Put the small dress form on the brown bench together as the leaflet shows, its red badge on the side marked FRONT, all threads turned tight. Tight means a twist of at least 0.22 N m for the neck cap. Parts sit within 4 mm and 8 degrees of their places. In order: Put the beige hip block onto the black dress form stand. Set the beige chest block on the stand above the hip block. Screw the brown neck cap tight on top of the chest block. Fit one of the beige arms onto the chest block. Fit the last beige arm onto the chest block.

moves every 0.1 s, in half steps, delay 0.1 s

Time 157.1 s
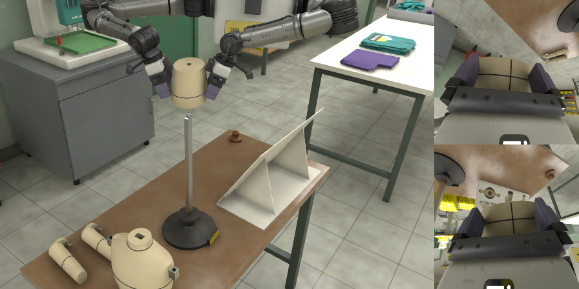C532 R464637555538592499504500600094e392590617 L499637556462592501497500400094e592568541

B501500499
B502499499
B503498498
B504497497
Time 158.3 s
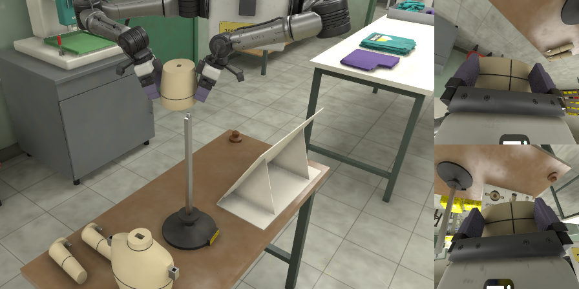C532 R456637551538592497508500600094e386590616 L491637550462592502493500400094e583568532

B508495494
B508496495
B507497495
B506497496
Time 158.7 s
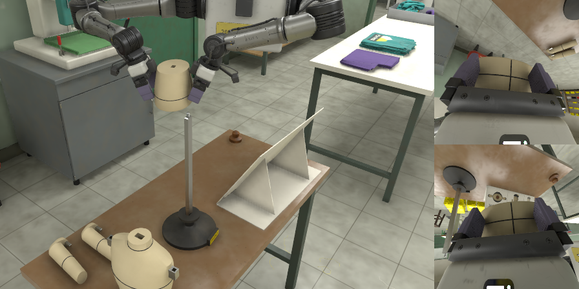C532 R452637550538592496510500600094e383590615 L487637548462592503491500400094e579568529

B504498497
B503498497
hold
B501500499
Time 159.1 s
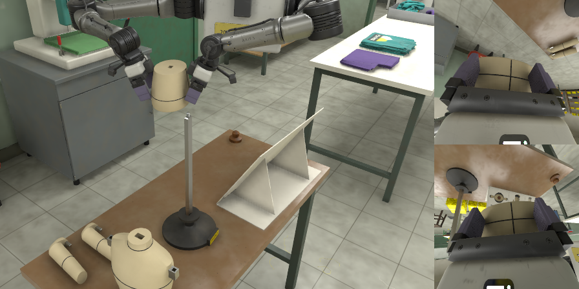C532 R450637549538592496510500599094e382590615 L485637547462592503490500400094e577568527

B502500499
B503499499
B504498498
B505497496
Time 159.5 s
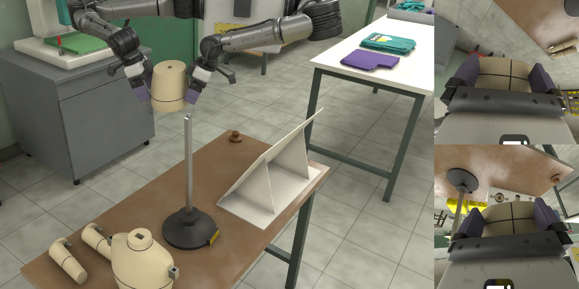C532 R449637548538592496511500599094e381590615 L484637546462592504490500400094e576568526

B506497495
B507497495
B508496494
B509496494
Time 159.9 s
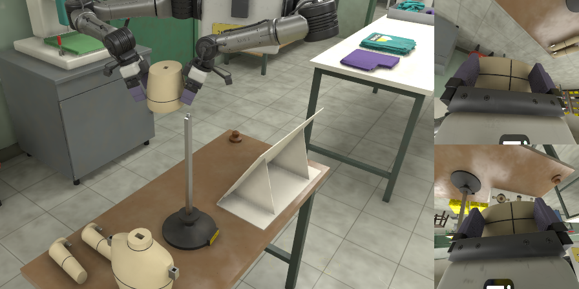C532 R445637547538592495512500599094e379590615 L480637545462592504488500401094e572568522

B510496494
B509495494
B509496493
B509497493
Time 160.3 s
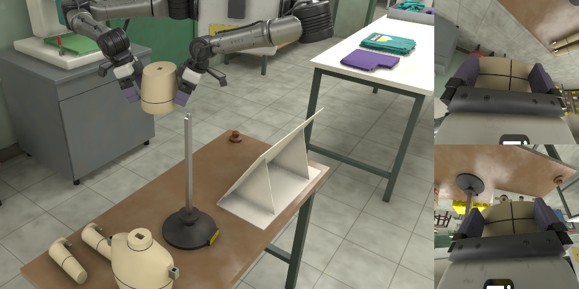C532 R441637545538592495514500599094e376590614 L476637542462592505486500401094e567568518

B508496494
B507496495
B506498496
B505499497
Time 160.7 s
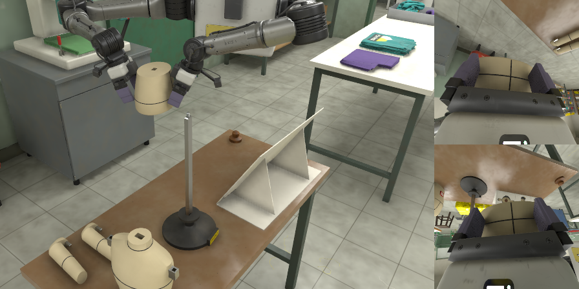C532 R437637544538592494516500599094e374590614 L472637540462592506485500401094e563568514

B503498498
hold
B501500499
B502500499
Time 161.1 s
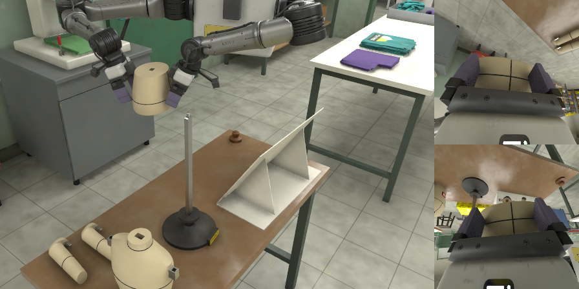C532 R436637544538592494516500599094e373590614 L471637540462592506484500401094e562568514

B503499498
B504498497
B505498496
B506497496
